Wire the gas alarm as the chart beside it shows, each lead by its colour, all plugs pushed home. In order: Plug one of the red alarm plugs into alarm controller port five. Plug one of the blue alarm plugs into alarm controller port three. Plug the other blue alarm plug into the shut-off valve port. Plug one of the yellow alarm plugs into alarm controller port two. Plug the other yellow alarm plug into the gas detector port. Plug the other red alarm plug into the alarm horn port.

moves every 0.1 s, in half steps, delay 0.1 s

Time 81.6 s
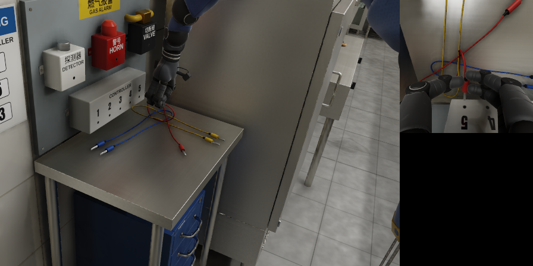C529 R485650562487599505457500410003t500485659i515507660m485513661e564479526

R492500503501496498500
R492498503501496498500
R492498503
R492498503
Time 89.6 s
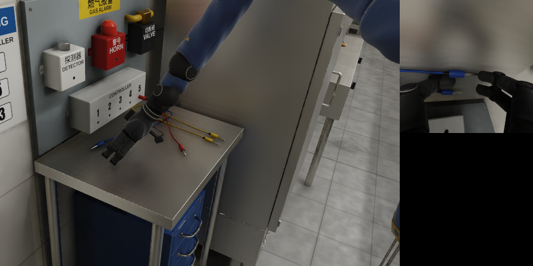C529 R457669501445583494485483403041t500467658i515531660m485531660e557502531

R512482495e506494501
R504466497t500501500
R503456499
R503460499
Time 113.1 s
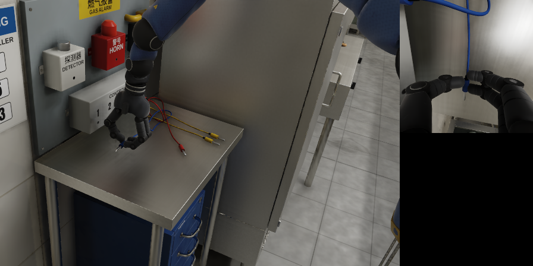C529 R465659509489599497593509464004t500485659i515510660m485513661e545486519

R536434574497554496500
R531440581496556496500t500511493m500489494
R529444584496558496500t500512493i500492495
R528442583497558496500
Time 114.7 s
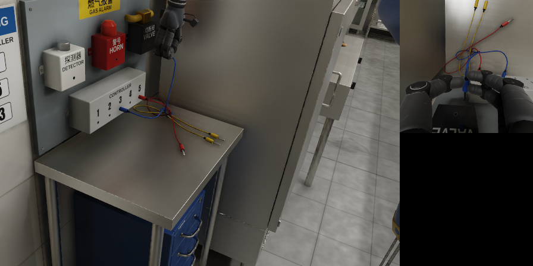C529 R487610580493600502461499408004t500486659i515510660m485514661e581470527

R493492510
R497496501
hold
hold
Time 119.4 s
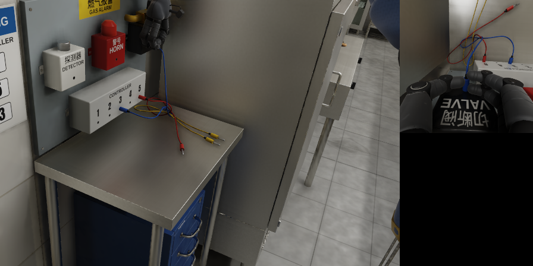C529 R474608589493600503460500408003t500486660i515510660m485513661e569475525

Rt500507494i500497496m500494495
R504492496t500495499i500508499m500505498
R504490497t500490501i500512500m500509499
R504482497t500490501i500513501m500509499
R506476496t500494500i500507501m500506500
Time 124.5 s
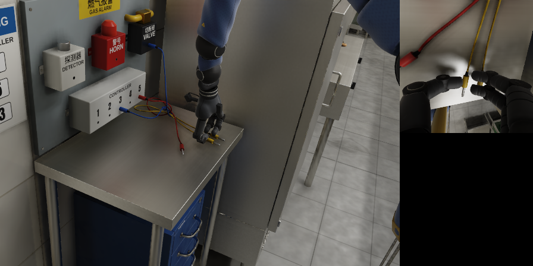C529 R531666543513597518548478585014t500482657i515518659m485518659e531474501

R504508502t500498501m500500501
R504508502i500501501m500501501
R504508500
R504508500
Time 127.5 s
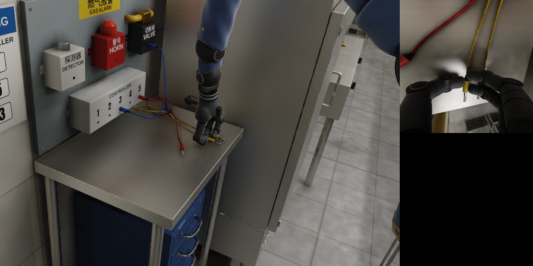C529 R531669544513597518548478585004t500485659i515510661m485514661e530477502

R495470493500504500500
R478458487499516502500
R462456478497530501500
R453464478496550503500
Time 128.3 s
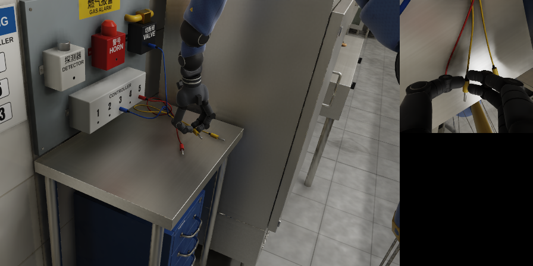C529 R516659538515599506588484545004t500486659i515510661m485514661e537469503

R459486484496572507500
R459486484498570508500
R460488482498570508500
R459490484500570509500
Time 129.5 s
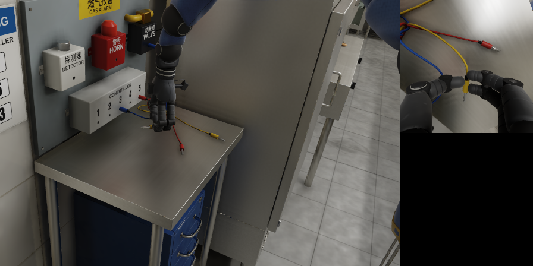C529 R486653527495600501538503407004t500486659i515510661m485514661e557476520

R454490484508572502500
R454490484509572500500
R454490484509570500500
R446490486507560499500
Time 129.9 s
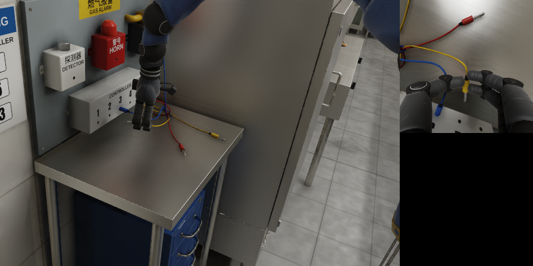C529 R475651524497600510483509402004t500486659i515510661m485514661e554482522

R444490487505548498500
R452492494504528497500
R467494499503510499500
R486494502
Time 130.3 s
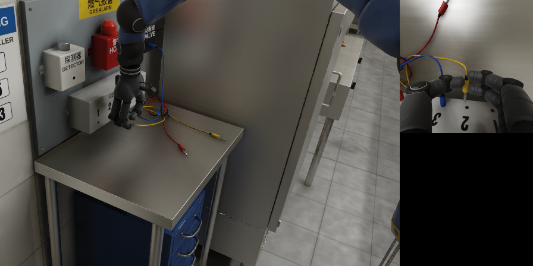C529 R464650523502599513455512411004t500486659i515510661m485514661e547491522

R499494502
hold
hold
hold
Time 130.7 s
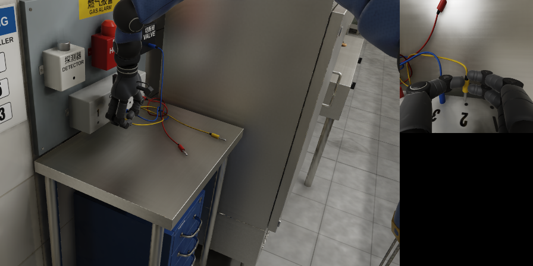C529 R463650523502599514455513412004t500486659i515510661m485514661e545492521

hold
R501496498
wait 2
R502496501
hold
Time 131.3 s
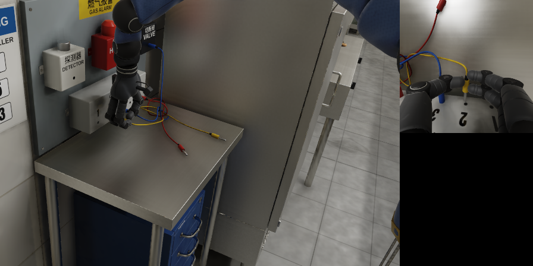C529 R462650523502599514455513412004t500486659i515510661m485514661e545492521

hold
hold
R503496499500498500500
R500494500499494502500
R497494501499494502500
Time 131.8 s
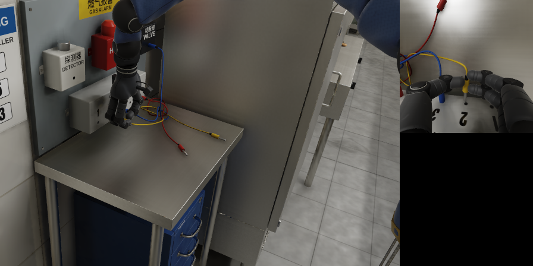C529 R462650523502599514456513411004t500486659i515510661m485514661e545492521

R496496503
R494496504
R491496504
R491496504
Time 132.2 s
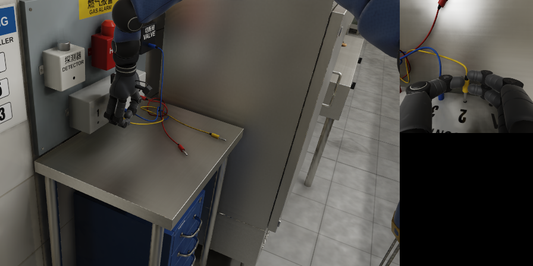C529 R461650524501599513458512410004t500486659i515510661m485514661e545492521

R491496504
R493496505
R494496504
R494496504
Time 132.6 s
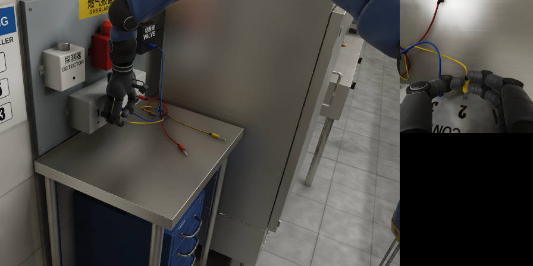C529 R458650525501599513458512410004t500486659i515510661m485514661e544493521

R491496504
R488496505
R490496506
R490496506
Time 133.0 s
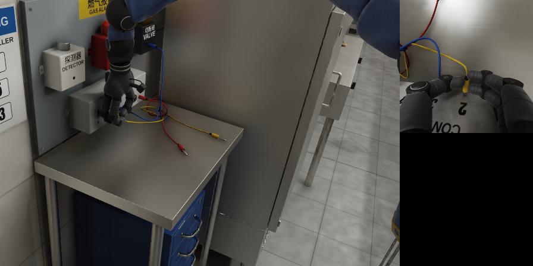C529 R456650526501599513458512410004t500486659i515510661m485514661e543495521

R487496507
R485496508
R485496508500500500500
R485496508
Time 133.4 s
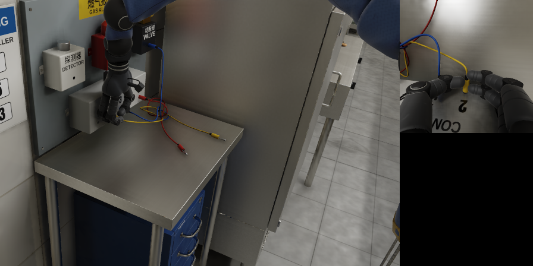C529 R455650526501599513458512410004t500486659i515510661m485514661e542496521

R487496507
R486494506
R482494509
R477494511
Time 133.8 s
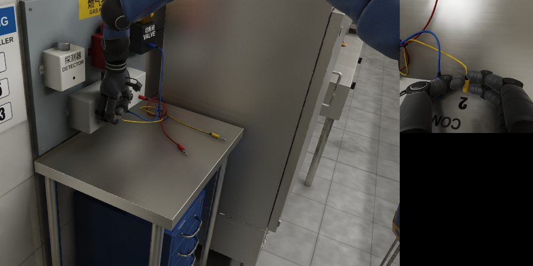C529 R453650527501599513459512410004t500486659i515510661m485514661e541497520

R500498500500500500500
R503496499
R503496499500502500500
hold
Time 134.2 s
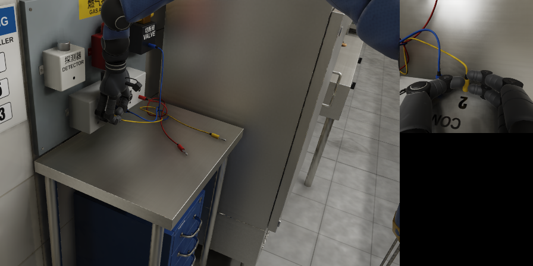C529 R453650527501599513460512409004t500486659i515510661m485514661e541497520

hold
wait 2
R503494499
R505494498
hold
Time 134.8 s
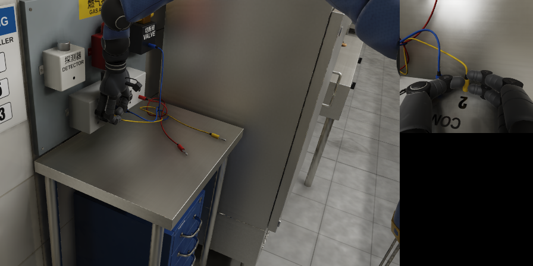C529 R453650527501599513459512409004t500486659i515510661m485514661e541496520

hold
Rt500517489i500488492m500485491
R505492498t500507495i500497496m500494495
Rt500495499i500508499m500504498
R504490497t500491500i500512500m500508499
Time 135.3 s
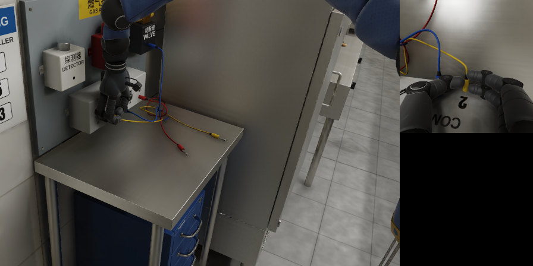C529 R453650527501599513459512409004t500486659i515510660m485514661e541496520

R504482497499502502500t500490500i500513500m500509499
R507476499499500502500t500494500i500507500m500508500
R527472505499490502500t500498500i500502500m500503500
R550472512497476501500
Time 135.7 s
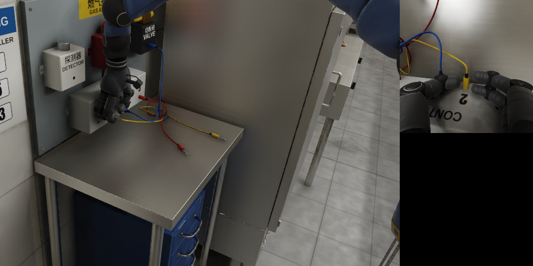C529 R454647527500599513459512410023t500477659i515522660m485522660e543494521

R563484516496458503500m500499500
R566498520495442502500
R562504520495434502500
R558506518492432503500
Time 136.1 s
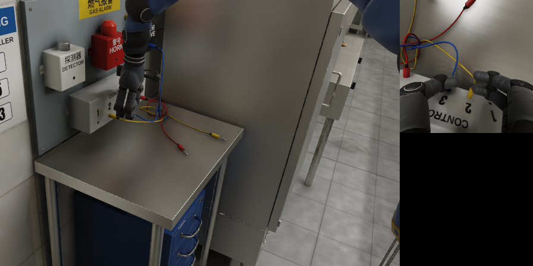C529 R465644530496599510488510401023t500476659i515522660m485523660e552482521

R556506517492434503500
R555506519493434501500
R555506519494432499500
R555506519494432499500
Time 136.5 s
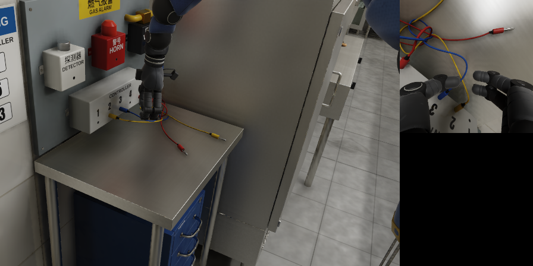C529 R477646534492600502539505408023t500476659i515522660m485522660e557474520

R554506518492434498500
R555506516493434496500
R555508516496434496500
R554508518496434496500
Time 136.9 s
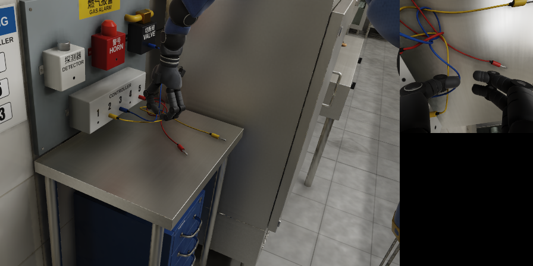C529 R489648537495600493579499439023t500476659i515522660m485522660e557470517

R552508517496434496500
R553510515498434495500
R553510515498434495500
R553510515499434493500
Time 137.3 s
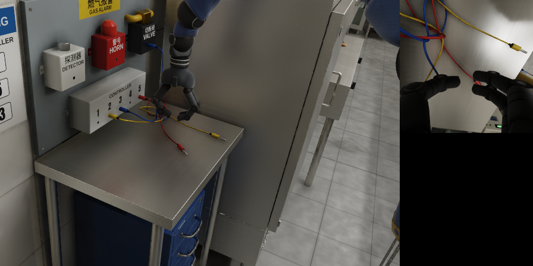C529 R501651541504599490599495486023t500476659i515522660m485522660e550469512

R553510515501434494500e457516478
R553512515501434494500
R553512515501434494500
R554512514503434495500
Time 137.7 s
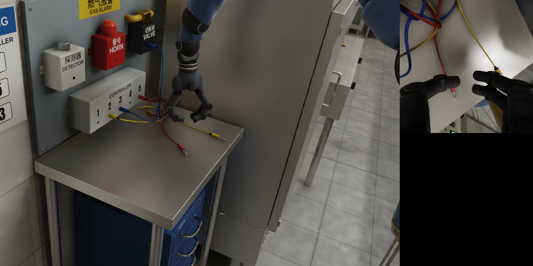C529 R513654545513599494593490537023t500476659i515522660m485522660e541469506

R554514514504434496500
R555518516504436496500
R559524516504446496500
R559530516504460497500
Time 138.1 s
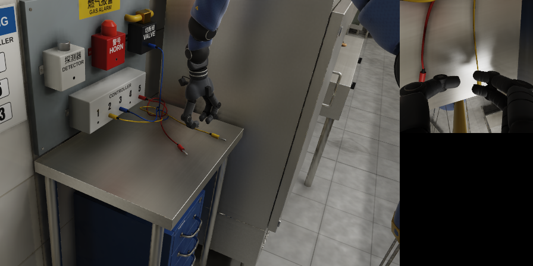C529 R525658548518598504563485577023t500476659i515522660m485522660e532471500

R545528514503478499500
R525520508
R513510502
hold
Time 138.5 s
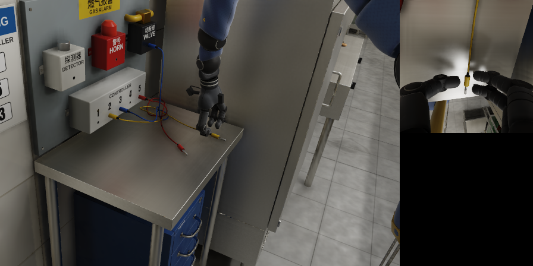C529 R534664551518598509546483587023t500476659i515522660m485522660e529475500

R503496499
hold
hold
hold
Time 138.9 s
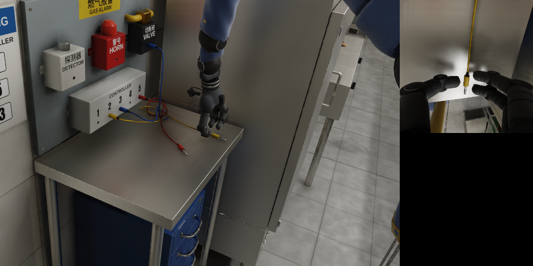C529 R534664551518598509546483587023t500476659i515522660m485522660e529476500

R504500500500502500500t500501499i500499500m500499500
R506504501501506498500t500507497i500495498m500495498
R506506501501508498500t500502499i500499500m500499500
R505506503500508500500t500507497i500494498m500494498
R505506503t500498501i500500501m500501501
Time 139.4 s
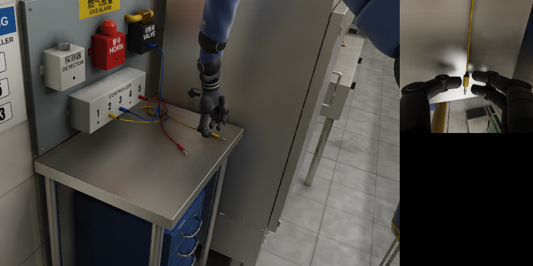C529 R535666552520598509550482585016t500480657i515519659m485520659e529477501

R504508500t500504499i500496499m500496499
R504508500t500498502i500501501m500501501
R504508500t500499502i500501501m500500501
R504510500
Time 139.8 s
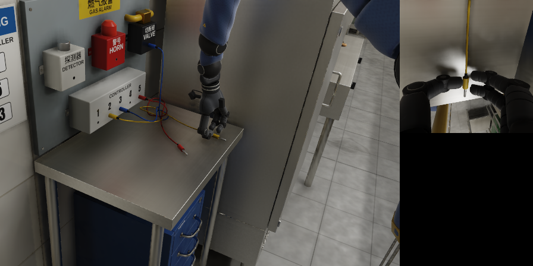C529 R536668552520598508551483584012t500482657i515517659m485517659e529479502

R504510500
R504508500
R503496499
hold
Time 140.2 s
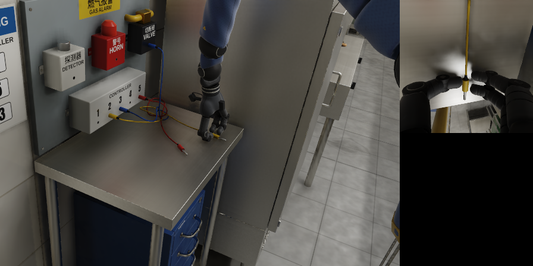C529 R536670552519598508551483584015t500481657i515518660m485518660e528481503

Rt500499501
hold
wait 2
R500496500t500504500i500496500m500496500
R497496501t500505500i500495500
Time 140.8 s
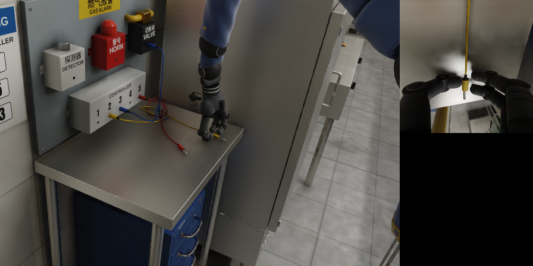C529 R536670552520598508551483584015t500480659i515518660m485518660e528481503

Ri500495500m500495500
Rt500504500i500495500m500495500
Rt500503500i500495500m500499500
Rt500498500i500495500m500501500
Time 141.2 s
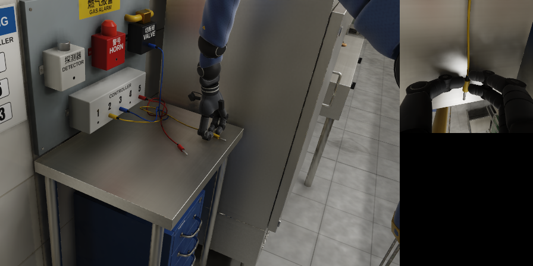C529 R536669552520598508551483584005t500485659i515512660m485514661e528481503

Ri500495500
Rt500503498i500498498m500496498
hold
hold
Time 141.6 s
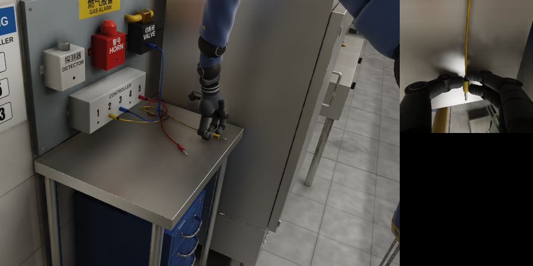C529 R536669552520598508551483584005t500485658i515509660m485514660e528481503

hold
R503498499t500504498i500498499
Ri500497499m500496498
Rt500505498m500495498
Rt500505497
Rt500506497i500496498
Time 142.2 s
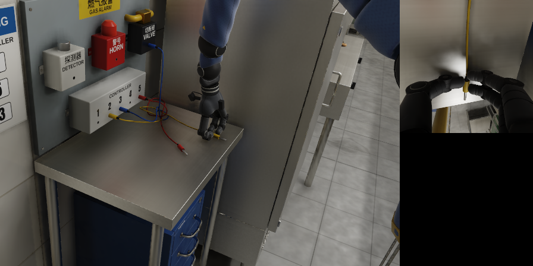C529 R536669552520598508551483584004t500485658i515510660m485514660e528481503

Rm500494498
R503496499t500507496m500493497
R499486497i500495497
R494470495500502500500t500508496i500494497
